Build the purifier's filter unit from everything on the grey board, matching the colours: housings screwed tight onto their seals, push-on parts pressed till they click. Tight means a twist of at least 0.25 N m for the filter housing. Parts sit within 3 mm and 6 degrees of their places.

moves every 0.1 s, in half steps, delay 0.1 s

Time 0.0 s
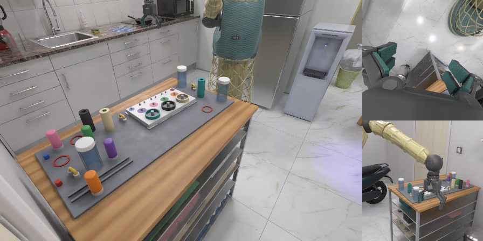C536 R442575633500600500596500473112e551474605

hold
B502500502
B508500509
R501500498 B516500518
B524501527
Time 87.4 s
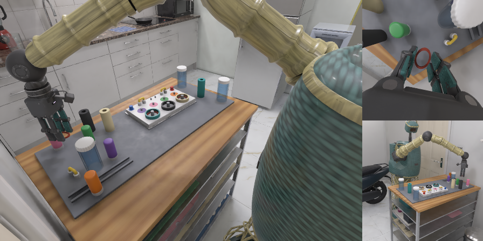C536 R397604376499600500492500400036e505497399

R581482570501494498500
R581488570499494497500e564460564
R583492571499494497500e565468567
R582496573501494498500
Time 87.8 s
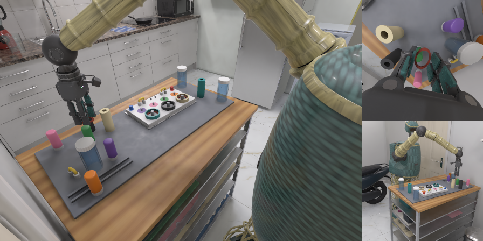C536 R414600391499600500497500400036e519486411

R581500570501492498500
R582502569
R581506570501494498500e566482556
R580508572501492498500
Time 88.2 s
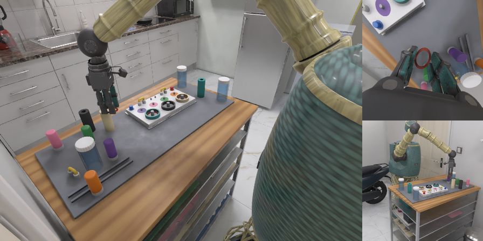C536 R432600406499600500501500400036e534479422

R580510572499494497500
R582510569498494499500
R580514568500494500500
R579516569501494498500e565498549
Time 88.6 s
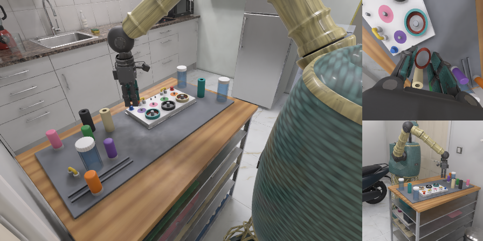C536 R449602422499600499507499400036e549476434

R579520569501494498500e565504549
R577524569501494498500e564504546
R576526566501494498500e561508542
R572530561501494498500e556510540
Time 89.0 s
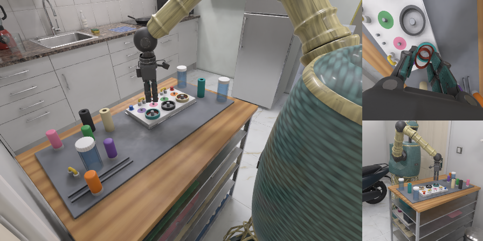C536 R467606437500600499511499401036e564476445

R560536551501494498500
R544538538
R522534518
R506526505
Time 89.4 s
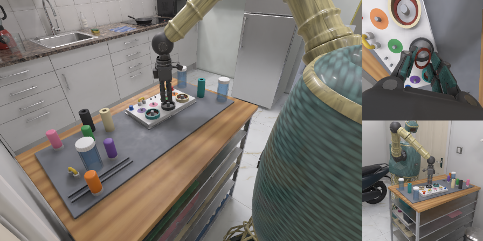C536 R480614448500600499515499401036e573479452

R498514499
hold
hold
hold
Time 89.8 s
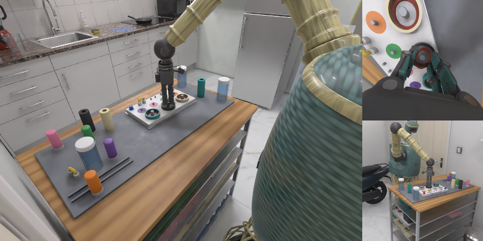C536 R481617449500600500515500401036e572480453

R500500500
hold
hold
R498504499
R498506499
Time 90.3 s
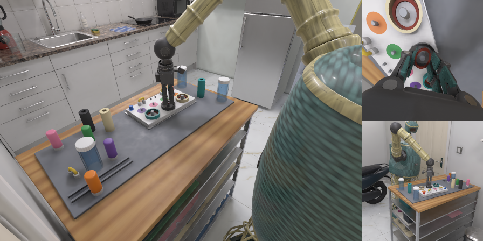C536 R481617449500600500515500401036e572480453

R498506499
R498504499500500500527
hold
hold
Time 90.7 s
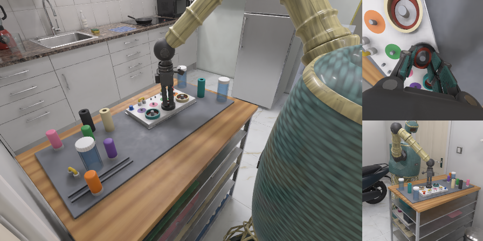C536 R481619449500600500515500401045e571481453

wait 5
R501500498
hold
hold
hold
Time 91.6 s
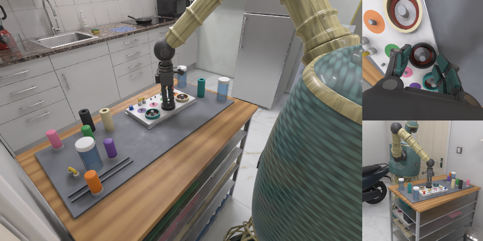C536 R481619449500600500515500401063e570481453

R496488494500498500500
R491476487
R481464468500496500500
R469460446500494500500e487484478
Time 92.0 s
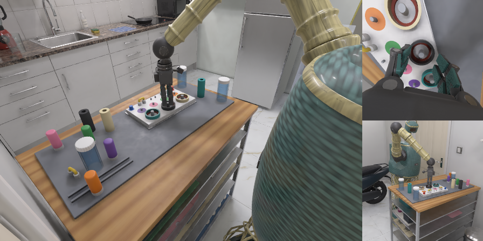C536 R479616447500600500516500401063e571480452

R459462430500494500500e474484471
R452466422500494500487e464484464
R450470418500492500500e459486461
R450474414500492500500e455490461
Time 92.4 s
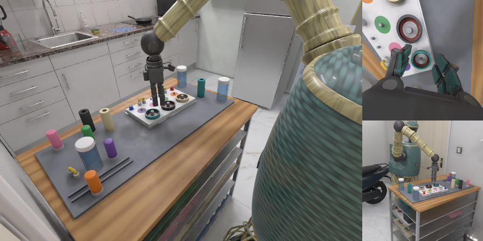C536 R470607432500600500521500402053e566476445

R450476414500492500500
R449480416499490502500
R448482413499490502500
R448484413500492500500e451500459
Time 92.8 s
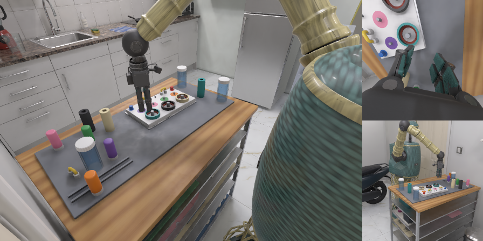C536 R459603413500600500528500404050e555474436

R448484413500492500500
R448488413497492501500
R446492412497490501500
R447496415500490500500
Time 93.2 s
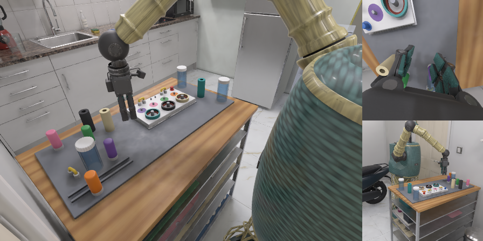C536 R449600396500600500533500406050e544474426

R448502417499492502500e447514455
R453508420499494502500e448520462
R464518439499494502500
R474526458
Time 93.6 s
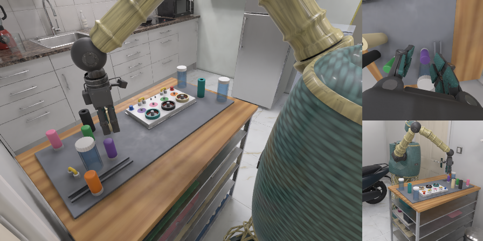C536 R436600376500600500539500408050e531477415

R487530478500498500500
R497526492
R500514500
R501502503499500502500
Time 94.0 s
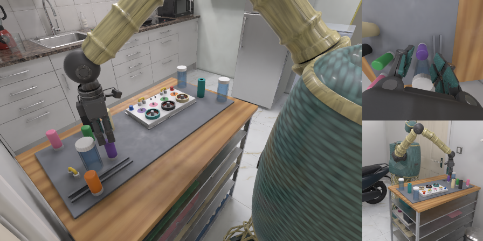C536 R434606372500600500541500409050e525480411

hold
hold
R500508500
R500518500
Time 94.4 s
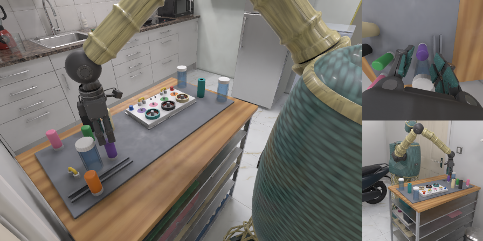C536 R434606373500600500541500409050e525480412

R500532500
R500540500
R500544500
R500540500
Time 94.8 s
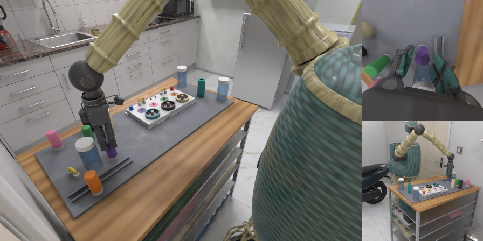C536 R434614373500600500541500409050e522482411

R500530500500500500500
R500518500e492512507
R500508500
hold
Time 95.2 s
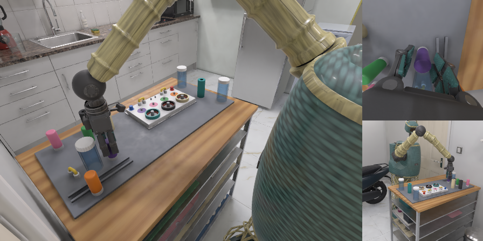C536 R434620373500600500541500409050e519486411

hold
R501498498500500500475
hold
hold
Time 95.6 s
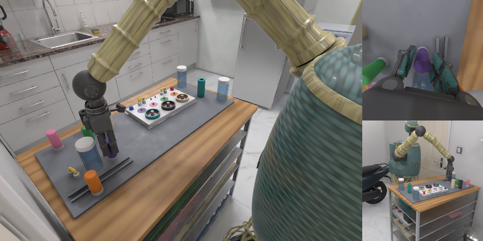C536 R434620373500600500541500409033e519486411

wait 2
R498500499500500500492
hold
R500500500
hold
R502492501
R502480501
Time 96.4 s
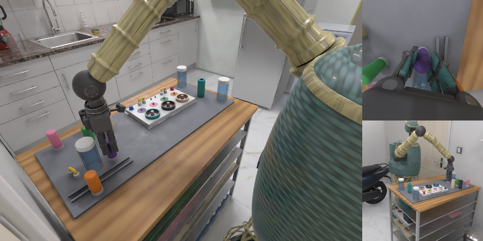C536 R434620373500600500541500409031e519486411

R503464515500502500500
R510452539500504500500
R514450565500508500500
R518454588500510500500
